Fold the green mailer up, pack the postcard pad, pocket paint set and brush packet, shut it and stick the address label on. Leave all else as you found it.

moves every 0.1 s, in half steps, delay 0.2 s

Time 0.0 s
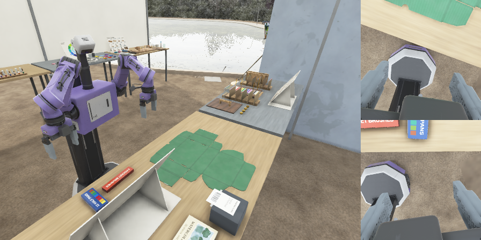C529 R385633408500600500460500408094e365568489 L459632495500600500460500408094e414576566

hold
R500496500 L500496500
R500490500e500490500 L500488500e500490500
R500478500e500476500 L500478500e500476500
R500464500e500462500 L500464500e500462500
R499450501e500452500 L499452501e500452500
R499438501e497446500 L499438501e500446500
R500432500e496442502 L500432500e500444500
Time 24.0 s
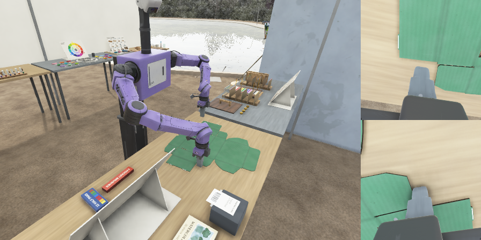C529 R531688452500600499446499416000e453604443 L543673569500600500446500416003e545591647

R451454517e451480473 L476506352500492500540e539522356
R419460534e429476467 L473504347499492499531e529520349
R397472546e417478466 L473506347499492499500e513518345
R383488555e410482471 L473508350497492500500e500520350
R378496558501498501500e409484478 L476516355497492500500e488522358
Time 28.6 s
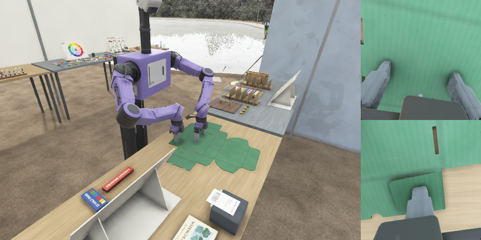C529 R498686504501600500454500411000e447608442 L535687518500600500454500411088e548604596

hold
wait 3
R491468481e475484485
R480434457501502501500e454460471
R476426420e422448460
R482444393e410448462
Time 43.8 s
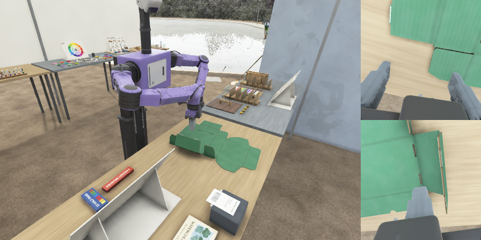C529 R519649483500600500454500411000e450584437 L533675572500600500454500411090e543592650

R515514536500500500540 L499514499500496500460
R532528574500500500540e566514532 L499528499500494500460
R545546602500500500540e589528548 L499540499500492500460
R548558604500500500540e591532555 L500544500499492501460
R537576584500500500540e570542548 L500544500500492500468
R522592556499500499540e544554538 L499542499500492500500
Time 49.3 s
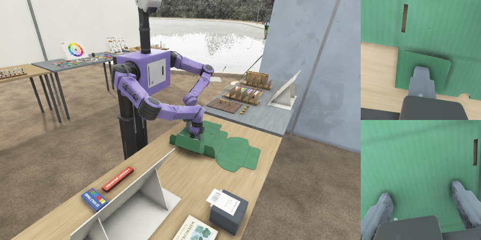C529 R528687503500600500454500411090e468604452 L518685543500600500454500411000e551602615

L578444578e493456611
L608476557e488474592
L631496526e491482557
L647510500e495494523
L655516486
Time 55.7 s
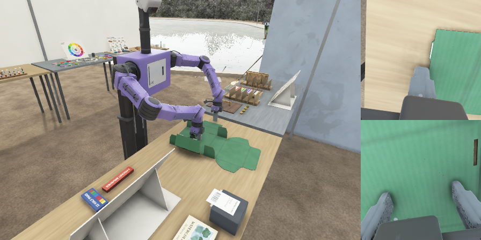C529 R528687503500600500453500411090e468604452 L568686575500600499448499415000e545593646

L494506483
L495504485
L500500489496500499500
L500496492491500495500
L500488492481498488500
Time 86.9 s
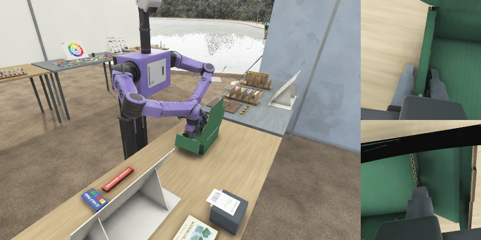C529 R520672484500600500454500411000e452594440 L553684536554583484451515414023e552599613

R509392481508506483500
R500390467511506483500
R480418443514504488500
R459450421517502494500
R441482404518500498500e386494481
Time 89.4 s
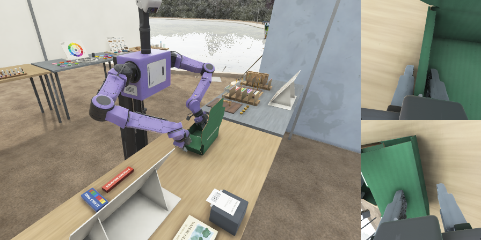C529 R515670476532576556462565434048e422597434 L553684536554583484451515414023e552599614

R533514550475500512500
R525516534462502511500e552494502
R519516521455504504500
R516514509449504499500
R513514504447506495500
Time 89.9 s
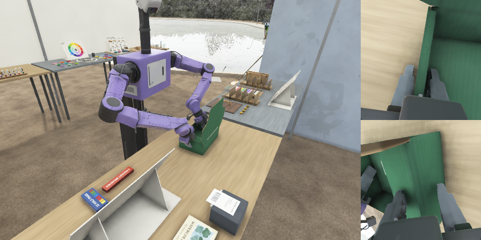C529 R521672486529583547460556427048e432597435 L553684536554583484451515414023e552599613

R513514501449506493500
R513514498449508491500
R514516497450510489500e537512510
R514518494450512486500
R512520490453512483500
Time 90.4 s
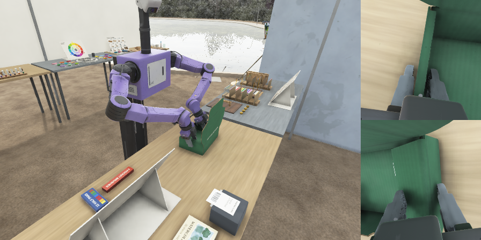C529 R523675487534593515458529414048e440596436 L553684536554583484451515414023e552599613

R512520487453512480500
R509522481455514478500
R506520479457514476500
R505514483468510481500
hold
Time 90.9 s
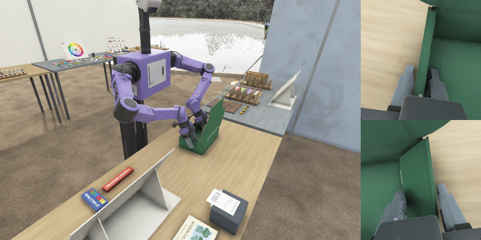C529 R524678485545587482453506412048e446602439 L553684536554583484451515414023e552599613

hold
hold
hold
hold
R500504492493500504470
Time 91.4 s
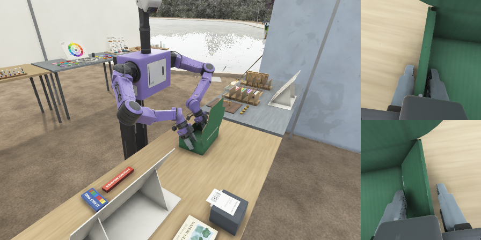C529 R525679484550582471450500413048e448603440 L553684536554583484451515414023e552599613

R497504486486500509500
R495506485481500512500
R497506489478500515500
R500510492481500512500e525512515
R501514493e516514512
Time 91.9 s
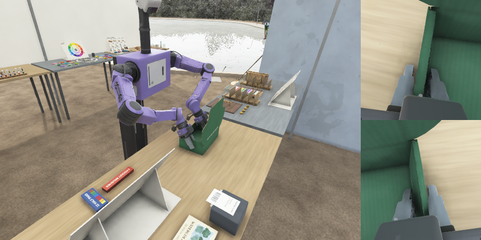C529 R524680483547581466451493413023e450604441 L553684536554583484451515414023e552599613

R503520494492502506492
R503524494
R503530494
R503534494
R503538497
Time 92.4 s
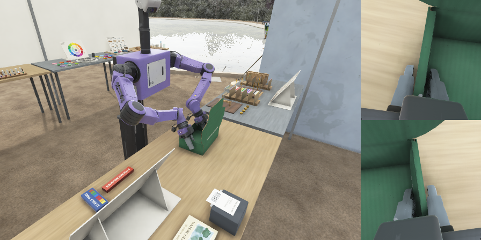C529 R523680482545581461451486414020e451605442 L553684536554582484452515414023e552599613

R503536497497500503500
R503534497497500503507
R503534497
hold
hold
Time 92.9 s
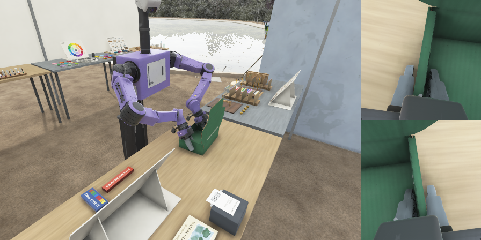C529 R523682481544581461451486414020e451605442 L553684536554582484452515414023e552599613

hold
R506528497
hold
hold
hold
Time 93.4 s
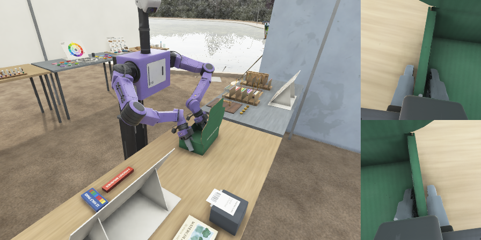C529 R523683481543582461451485414021e452605443 L553684536554582484452515414023e552599613

hold
hold
R506526497497498497510
hold
R506524497
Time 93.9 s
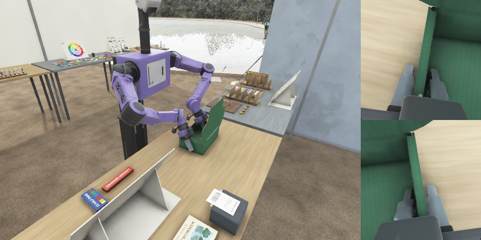C529 R523683481543582461451485414026e452606443 L553684536554582484452515414023e552599613

hold
hold
R504522496496502496492
hold
hold
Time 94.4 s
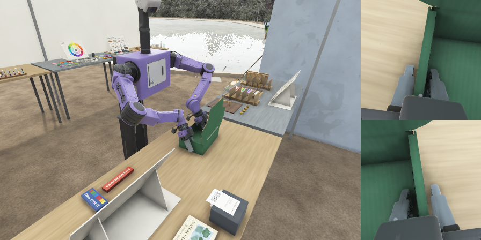C529 R523684481542582462452485414030e452605442 L553684536554582484452515414023e552599613

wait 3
R507506498501502493540 L510504493491502497540
R510484501507502490540 L512484487487504499540
R510442501509502487540 L514444485482504502540
R508400500514500485517e461462475 L512402487480502504531
R497374494515500490500 L503372497482504508500
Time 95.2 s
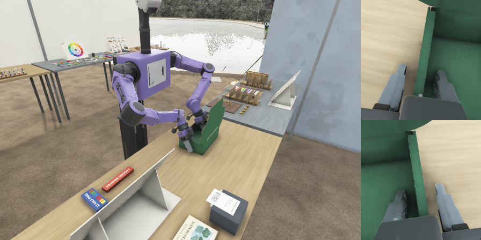C529 R523683482543583464451488414063e450604441 L553683535553582481451512414068e552598615

R485372481518500495500 L499364507489508509500e503432571
R467396447517498508500 L502382524499520510500
R450428415518496516500 L508404538509530511500
R434450395516496523500 L514422549516538509500
R421456388515496525500 L515430555519542509500
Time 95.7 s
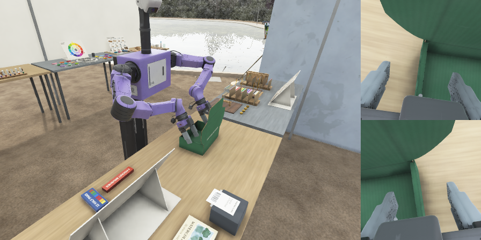C529 R521661477546585473451499413076e436592434 L555659536547583471445502417090e552585629

R407456394514496524500 L513430556522544509500
R405458406513498521500 L513430559522544509500
R427470435509498514500 L513432559522544509500
R458484463 L516432559522544509500
L516432559523544511500e468484558
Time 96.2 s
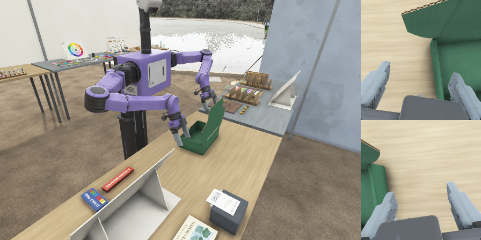C529 R505652457533593482453500412076e410584433 L557645547534590471423508436090e546576645

L518432560522544512500
L516432562522544512500
L515432560522544509500
L514430562522546509500
L515430560523546511500
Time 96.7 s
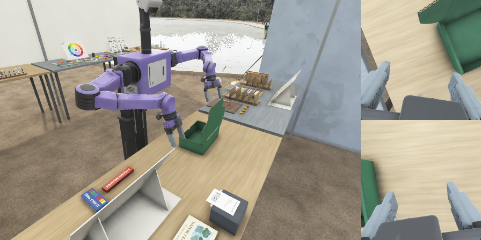C529 R502651454531594484454500411076e407583434 L561631559520595476408510463090e540573656

L516430562523544511500
L516432562523544511500
L518430563523544511500
L518430563523544511500
L518428563522544509500
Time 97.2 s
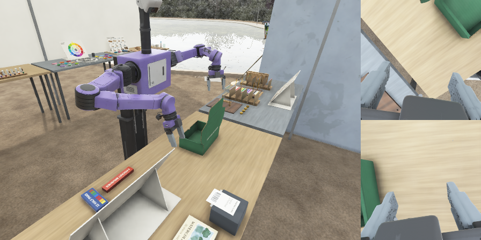C529 R502651454531594484453500411076e407583434 L564618571508599486401507493090e537570659

L518432560522542509500
L513450545516532507500
hold
hold
hold
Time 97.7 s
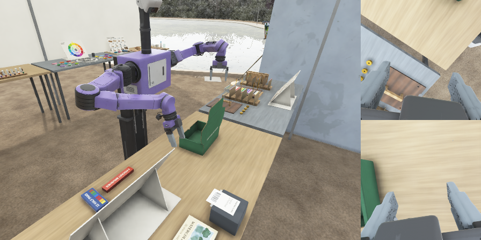C529 R502651454531594484453500411076e407583434 L567605582501600498402501520090e536566659

hold
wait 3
R499498499 L497498503
L496498504
hold
R499500501
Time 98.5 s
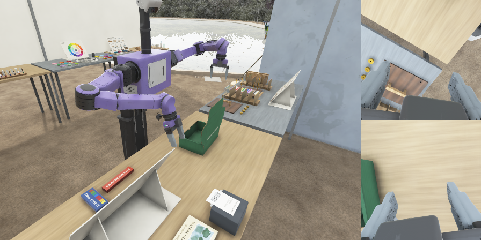C529 R502650453531594484453500411076e407583434 L567604583500600499403500522090e536566659

hold
L500500500
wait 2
B500500498
B500500492
B500500484
B500500476
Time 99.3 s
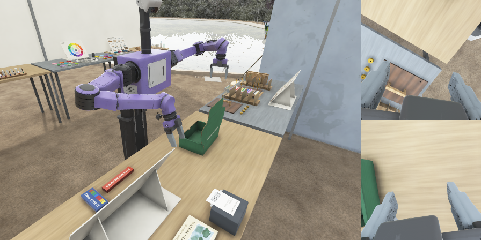C529 R501650453531594484453500412076e406583434 L567604583500600499403500523090e536566659

R497500497 B500500469
L500500497 B500500461
B500500454
B500500447
B500500441
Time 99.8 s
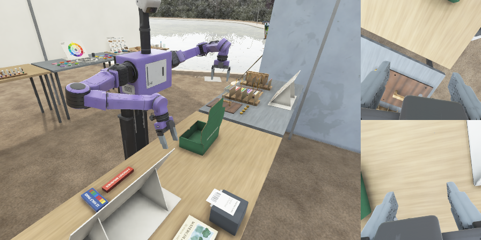C529 R488650447529594480444500417076e389583439 L568604568500600499406500533090e547566645

R499500499 L499500499 B500500435
B500500431
L499498499 B500500426
B500500423
L499498499 B500500420
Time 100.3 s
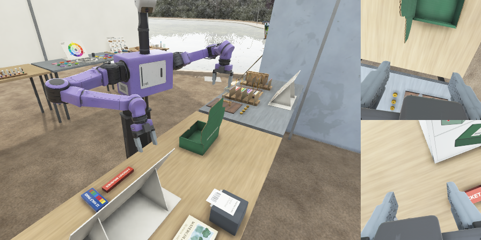C529 R458650438523594474426500433076e359583455 L564604537500600499416500554090e563566616

B500500418
R499500501 B500500416
B500500415
B500500415
B500500417
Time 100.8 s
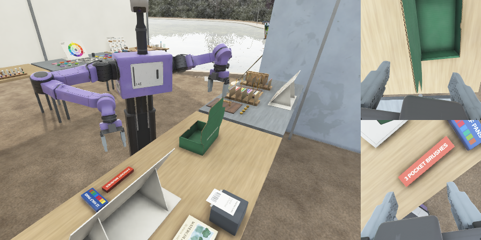C529 R418650438514594468409500458076e329583484 L549604500500600500436500577090e572566575

B500500419
B500500422
B500500425
B500500429
B500500433
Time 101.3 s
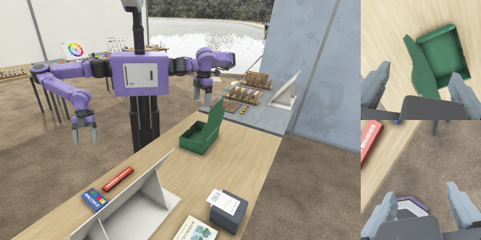C529 R380650450504594466401500488076e309583520 L523604470500600500463500593090e568566535

B500500439
L501500501 B500500445
B500500452
R501500499 B500500459
B500500467
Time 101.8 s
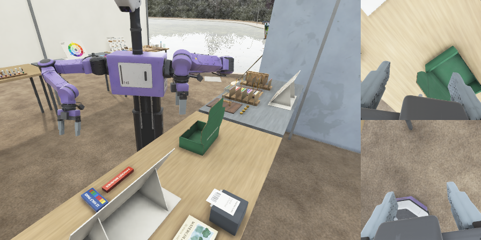C529 R354651466496594466401500511076e301583549 L498604452500600500485500599090e558566507

L503500500 B500500474
B500500482
R503498500 B500500490
R504498498 L503500503 B503500498
B512500505
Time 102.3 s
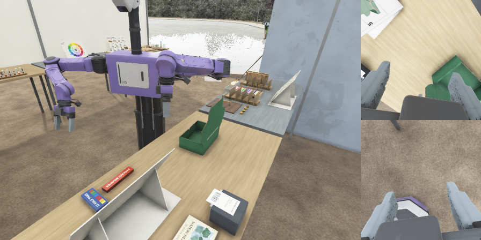C529 R344651475493594466402500521076e300583561 L486604447500600500495500600090e552566497

L501502499 B525500511
R498504493 B538500517
R498506490503500500500 L498506487 B549501521
L500504492 B558501525
R501502496 B562501525
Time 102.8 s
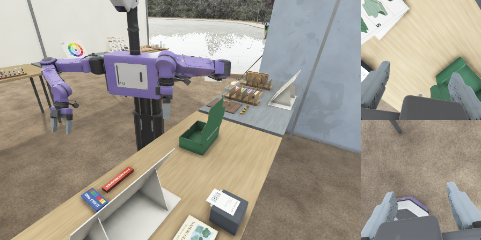C529 R345650460494594465402500518076e298583539 L488604437500600499492501600090e552566487

B561501525
L501500501 B557501525
B551501521
B541501517
R499498504 B529501512
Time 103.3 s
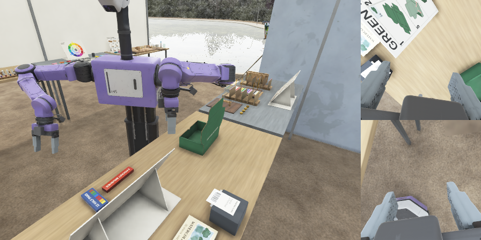C529 R350651420497594466400500509076e296583496 L494604410500600500483500599090e553566467

B514500505
hold
hold
hold
hold
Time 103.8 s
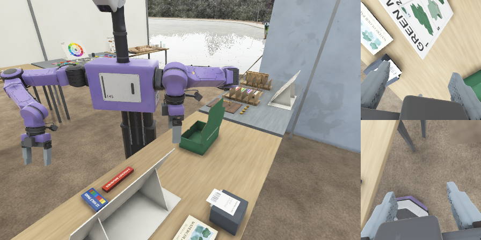C529 R352651408498594466400500506076e296583486 L497604402499600500480500598090e554566462

hold
hold
hold
hold
hold
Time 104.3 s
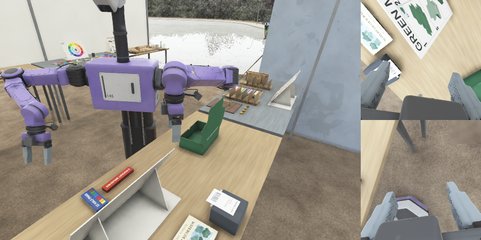C529 R352651408498594466400500506076e295583486 L497604402500600500480500598090e554566462

hold
L518512457500512497500
L535524418500526494500
L550534385500536492500
L558538371498540490500
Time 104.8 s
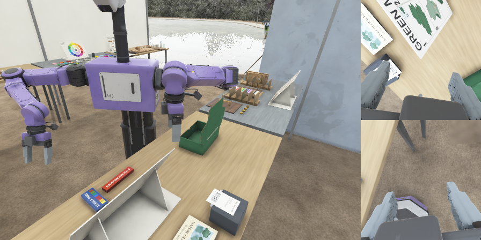C529 R352650408498594466400500506076e295583486 L498605400500600500483500599090e553566460

L559544366497542489500e462516438
L558550368495542490500
L555564376495542490500
L553580385495540490500
L545600399495540490500
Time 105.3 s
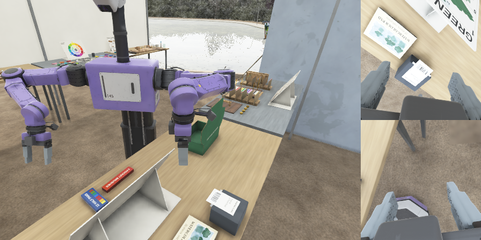C529 R352651408498594466400500506076e295583486 L509613375506600499510501599090e545568447

L537616417495538490500e467554459
L529628437495534490500
L522636453495530490500
L517642464496528493500
L513646471496526493500e478562482
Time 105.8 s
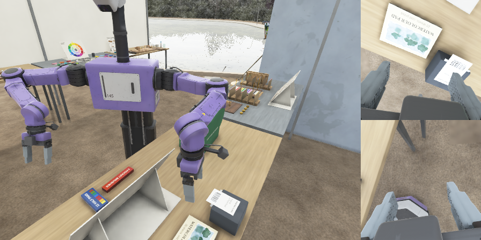C529 R352651408498594466400500506076e295583486 L517634357511599496535500594090e538578438

L510646474496526493500e474564481
L509642478497522494500e471564484
L507628484497516494500
L505610491497510497500
L503574497
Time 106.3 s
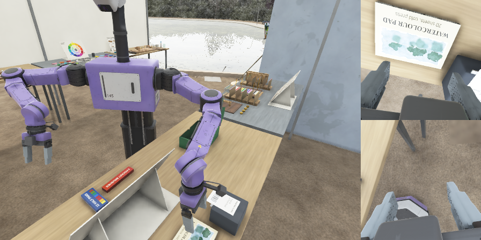C529 R352651408498594466400500506076e295583486 L519662352514599492550499587090e532589434

hold
hold
hold
hold
hold
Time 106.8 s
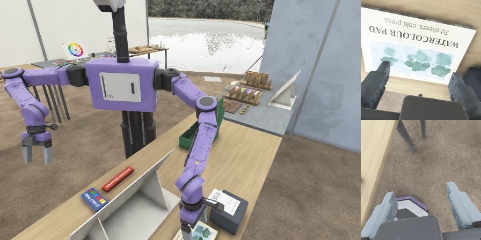C529 R352650408498594466400500506076e295583486 L520674351515598491553500585090e530593434

L500520500
L500538500
L500550500
L501550499
L500546500
L499538501
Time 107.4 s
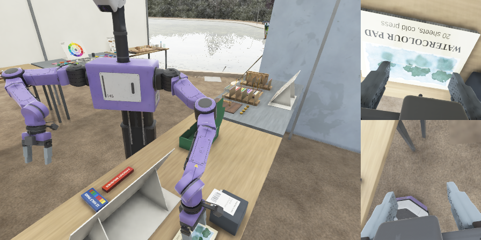C529 R352651408498594466400500506076e295583486 L520679351515598491553500585090e528596433

L496526504
L489514509501502501500
L479514516503502503500e507508510
L473514524503502506500
L464514530
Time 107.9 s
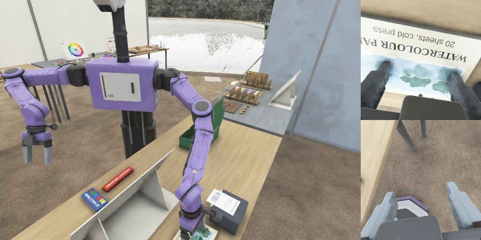C529 R352650408498594466400500506076e295583486 L519684351515598491553500585090e527597432

L460514534503504506500
L455514537
L456514536
L462514533503502503500
L466514528504502504500
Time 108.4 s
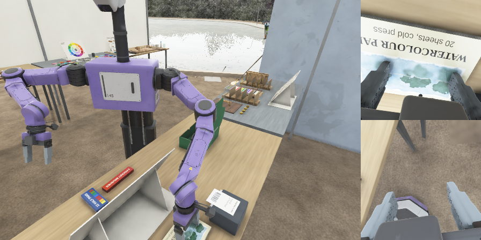C529 R352651409498594466400500506076e295583486 L512684357512599492555500584090e530597435

L478514521
L486512515
L492512509501502501500
L497512506
hold
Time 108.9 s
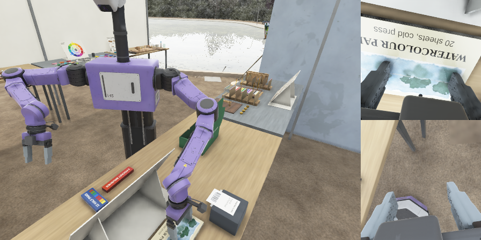C529 R352650408498594466400500506076e295583486 L507684361511599493555500583090e532596435

hold
L502512507501500501500
L506512508
L512512514
L518512522501500501500
L524512530501500501500
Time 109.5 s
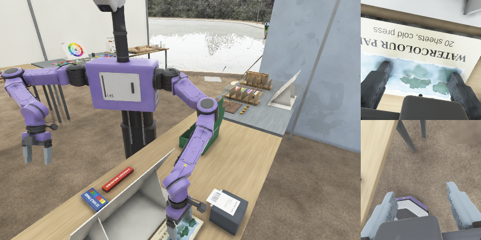C529 R352651408498594466400500506076e295583486 L507684361510599493556500583090e532596436

L527512536e534502529
L533512544501500501500
L537512551501500501500
L545512561501500501500
L548512569
